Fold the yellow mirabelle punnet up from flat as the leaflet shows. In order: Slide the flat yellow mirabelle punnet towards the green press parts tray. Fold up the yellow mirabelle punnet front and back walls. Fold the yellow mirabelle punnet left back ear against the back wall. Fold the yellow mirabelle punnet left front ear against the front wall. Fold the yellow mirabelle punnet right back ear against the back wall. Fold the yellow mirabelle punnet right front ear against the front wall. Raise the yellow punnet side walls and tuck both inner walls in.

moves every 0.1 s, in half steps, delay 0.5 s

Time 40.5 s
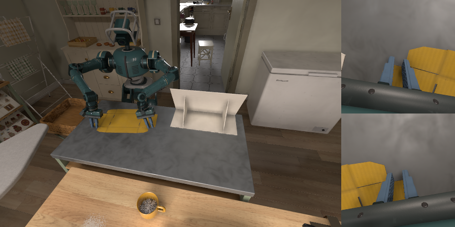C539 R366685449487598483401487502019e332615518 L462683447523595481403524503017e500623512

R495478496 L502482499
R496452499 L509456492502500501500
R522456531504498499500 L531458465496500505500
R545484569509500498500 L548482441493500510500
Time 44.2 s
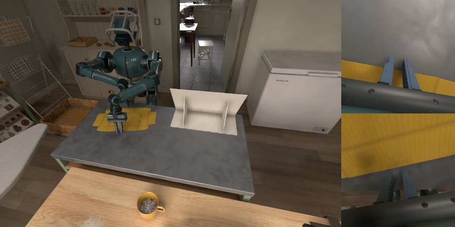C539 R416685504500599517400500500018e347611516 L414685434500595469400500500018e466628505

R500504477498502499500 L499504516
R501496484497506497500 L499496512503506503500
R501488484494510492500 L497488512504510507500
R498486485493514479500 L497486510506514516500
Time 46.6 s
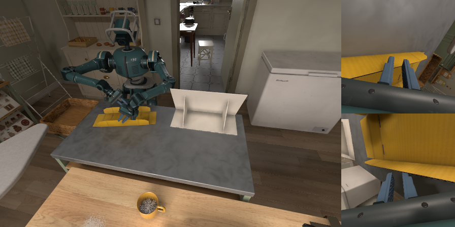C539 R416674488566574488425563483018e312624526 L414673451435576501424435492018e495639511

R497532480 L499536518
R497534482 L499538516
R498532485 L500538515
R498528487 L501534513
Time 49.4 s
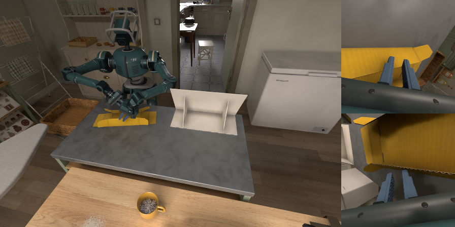C539 R416673488560579486420558483018e315618525 L414672451440580503420440491018e489635508

R459488469519506522500 L562514487486502475500
R444498434519508526500 L583524495488502469500
R442510412512506531500 L600528493492500469500
R449524410505502535500 L609528490495500467500
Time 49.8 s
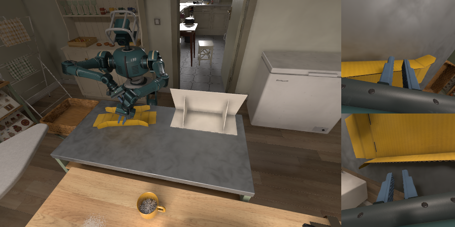C539 R413670495543589489410542490018e319609525 L418671443456590500410456496018e482629506

R458552423500500537500e567508476 L610528494500500471500
R467572442498500535500e565516477 L600528500503500476500
R482552470498500522500 L560518501
R495520490 L518506501501500496500
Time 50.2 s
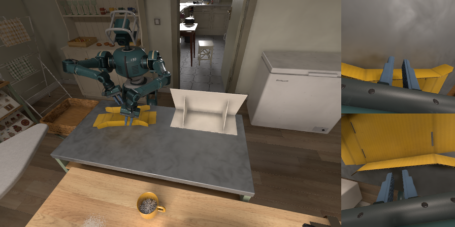C539 R403668485526596500404526500018e325608522 L433675441475596491403475501018e489627508

hold
hold
L500502500
hold
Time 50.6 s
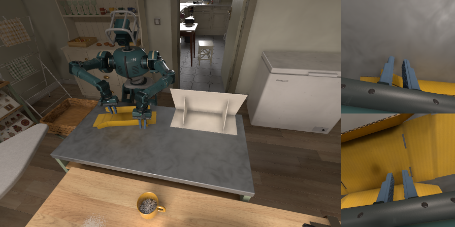C539 R395679471501600501400501501018e337611518 L455681440494599491400494501018e495627510

R501502498
hold
R502502501
hold
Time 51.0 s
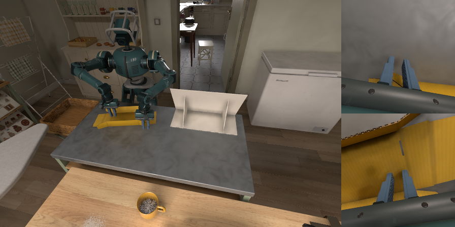C539 R394680470500600500400500500018e337611518 L456681440495599491400495501018e495627510

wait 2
R501522496500496500500 L508502509504496501500
R502540492500494500500 L515502519507494504500
R502536494 L512502524508496507500
R501520498 L502502528508500509500
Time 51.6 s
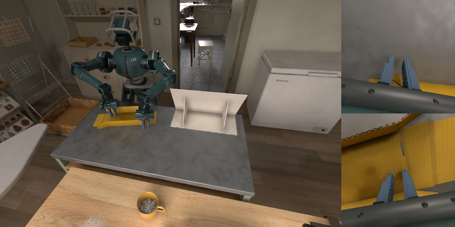C539 R394680470500600500400500500018e338611518 L456681440494599491400495501018e495627510

R500514500 L495502546508502509500
L491504568505500510500
L473506580504500516500e561504534
L451508575503500520500
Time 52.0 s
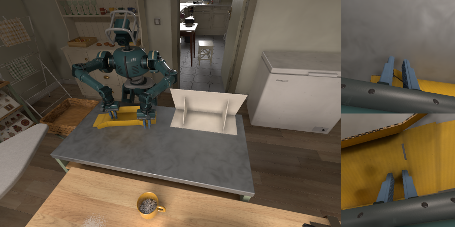C539 R395685469500600500400500498018e339614517 L458681443492600495400492497018e499627511

L427506552502502513500
L414504523
L426504483
L451502453
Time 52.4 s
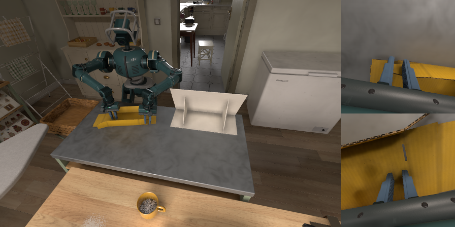C539 R395685469500600499400500498018e339614517 L455681457483599498401483497018e509628517

hold
L498500499
L510496538
L514488567
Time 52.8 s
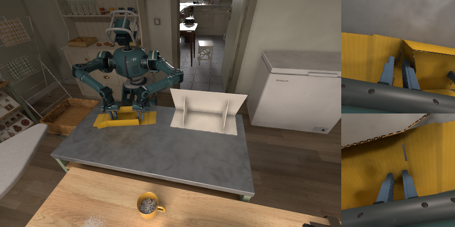C539 R395685469500600499400500498018e339614517 L439682462478598499402478498018e505630514

L524468576
L536448577
L543444583
L545454590e565478556
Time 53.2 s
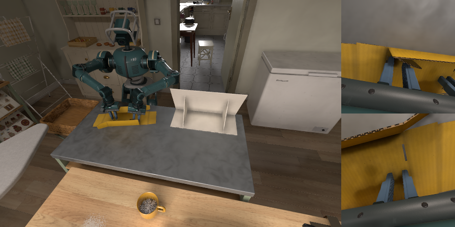C539 R395685469500600499400500498018e339614517 L437682462478597500403478498018e503630513

L546468592e563482562
L548486593
L543518583
L534550562
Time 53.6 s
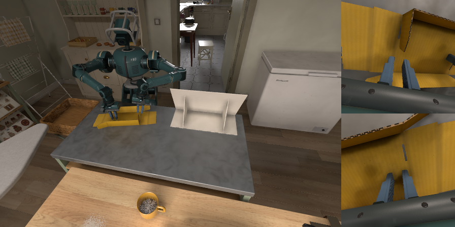C539 R395685469500600499400500498018e339614517 L444672479478597499403478498018e517626523

L522566519
L510562474
L502538436
L495514415
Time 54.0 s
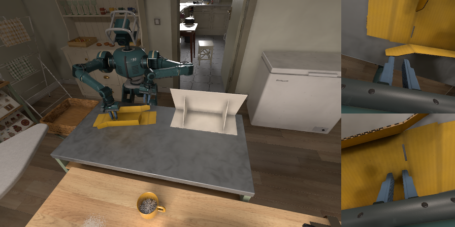C539 R395685469500600499400500498018e339614517 L453670499478597499403478498018e530625537

L476502410e456498444
L454502416e444496436
L427504442e437496436
L417504472
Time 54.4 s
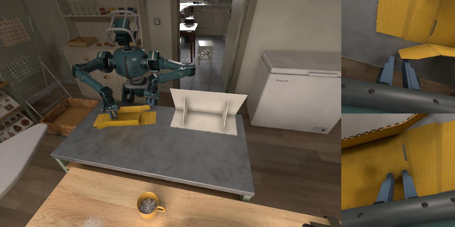C539 R395685469500600499400500498018e339614517 L456681496478597500403478498018e530629537

L427502514
L448500543
hold
L499500504
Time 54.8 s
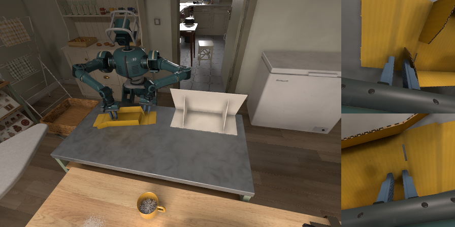C539 R395685469500600499400500498018e339614517 L447682479478597500403478498018e519629524

L506500493
hold
hold
hold
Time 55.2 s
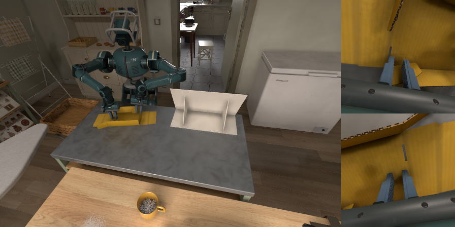C539 R395685469500600499400500498018e339614517 L436682484478598499402478498018e513629520

hold
hold
L501502498
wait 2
L496502457499500487500
L492500421501498475500
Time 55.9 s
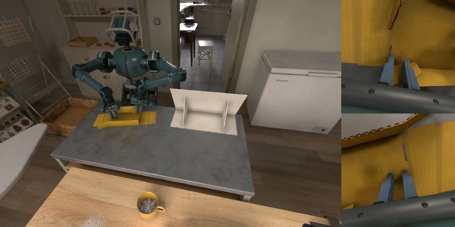C539 R395685469500600499400500498018e339614517 L436682483478597499403478498018e514629520

L488504426501498475500
R500508500502498499500 L492514450501500482500
R498486499501498490500 L495522474500500485500
R497458497501500482500 L496524491499500487500
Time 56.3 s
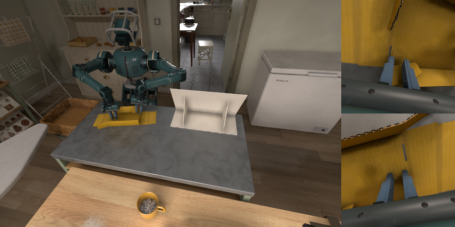C539 R395685469500600499400500498018e339614517 L436682480481598499402481498018e511629518

R488428476501500482500 L498516499498500491500
R480422448500500485500
R468446422495500494500
R460472409493500504500
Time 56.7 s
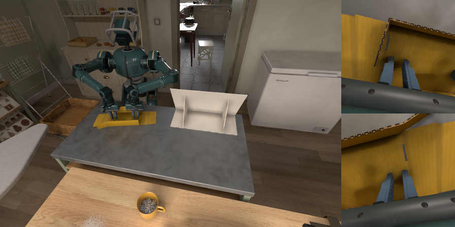C539 R395684469503600500400503497018e337614517 L434685468496600500400496497018e498627511

R457492404487502511500
R456504406480502511500
R454526420479502508500
R455546441486502506500
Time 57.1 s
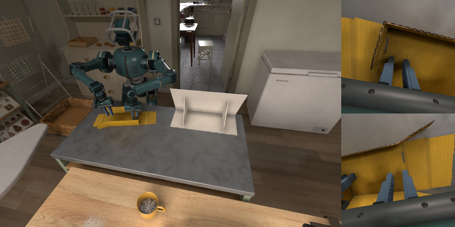C539 R390670459513599499401512497018e336612518 L434685468500600500400500497018e496627510

R466562480502500501500
R482564518516498494500
R492542550520498489500
R499516575518498487500e417486514
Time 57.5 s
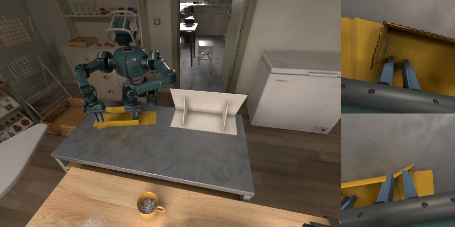C539 R380670440506599487400506497018e346616516 L434685468500600500400500497018e496627510

R517504584513498483500
R540504584506500479500
R565504564503500484500
R581504536
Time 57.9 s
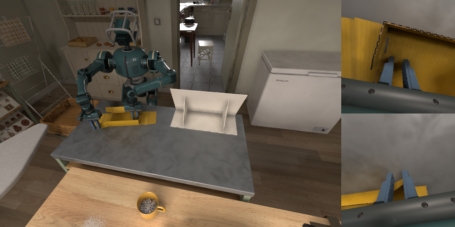C539 R376682443509599495400509497018e342622515 L434685468500600500400500497018e496627510

R579502494
R560502457
R529502463
R504502493
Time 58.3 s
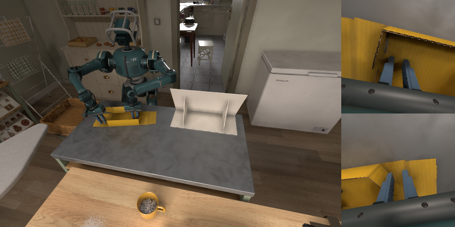C539 R383682460522598500403522497018e327620519 L434685468501600500400501497018e496627510

R487498530
R483492560
R474472576e421460529
R463452579
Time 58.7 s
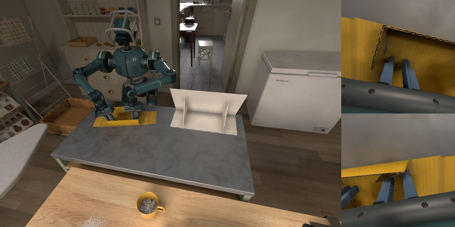C539 R396682455522597501403522497018e340622516 L434685468500600500400500497018e496627510

R454446580
R450452586502500501500
R449464591
R447480591
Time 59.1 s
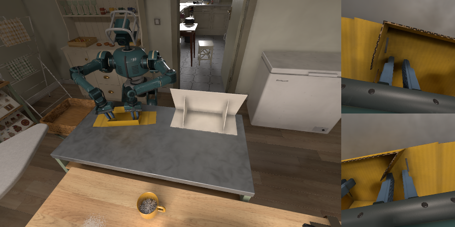C539 R393679467523597500403523497018e328617519 L434685468500600500400500497018e496627510

R451514582e437494553
R460546566e451510540
R476562526
R489566482
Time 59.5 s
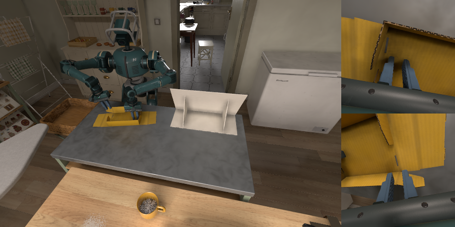C539 R383669486523597500403523497018e310609530 L434685468500600500400500497018e496627510

R500546444
R507516417
R524502409
R545504417
